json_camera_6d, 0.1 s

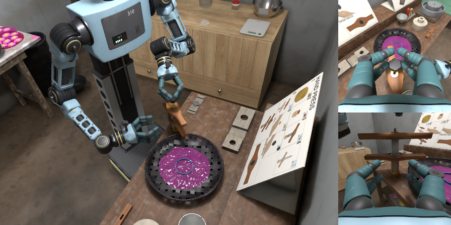R -70 59 1142, 92 -33 22, 39 65 -66, 56, tips 19 -36 131, 19 36 131, -19 36 131, -19 -36 131. L 17 -61 1046, 24 95 -18, -97 22 -10, 4, tips 19 12 128, 19 -7 127, -19 -20 131, -19 22 131. Base. Camera 1745, -8 -69 -72
{"right": {"position": [-0.070, 0.059, 1.142], "rotation": [-0.079, -0.687, -0.723, 0.391, 0.646, -0.656], "gripper": 0.056, "thumb": [0.019, -0.036, 0.131], "index": [0.019, 0.036, 0.131], "middle": [-0.019, 0.036, 0.131], "ring": [-0.019, -0.036, 0.131]}, "left": {"position": [0.017, -0.061, 1.046], "rotation": [0.059, -0.198, -0.978, -0.970, 0.222, -0.103], "gripper": 0.004, "thumb": [0.019, 0.012, 0.128], "index": [0.019, -0.007, 0.127], "middle": [-0.019, -0.020, 0.131], "ring": [-0.019, 0.022, 0.131]}, "base": [0.000, 0.000, 0.000]}

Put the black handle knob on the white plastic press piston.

{"right": {"position": [-0.070, 0.059, 1.141], "rotation": [-0.079, -0.686, -0.723, 0.391, 0.646, -0.656], "gripper": 0.056, "thumb": [0.019, -0.036, 0.131], "index": [0.019, 0.037, 0.131], "middle": [-0.019, 0.036, 0.131], "ring": [-0.019, -0.036, 0.131]}, "left": {"position": [0.017, -0.061, 1.050], "rotation": [0.059, -0.198, -0.978, -0.970, 0.222, -0.103], "gripper": 0.003, "thumb": [0.019, 0.012, 0.128], "index": [0.019, -0.007, 0.127], "middle": [-0.019, -0.006, 0.126], "ring": [-0.019, 0.008, 0.126]}, "base": [0.000, 0.000, 0.000]}
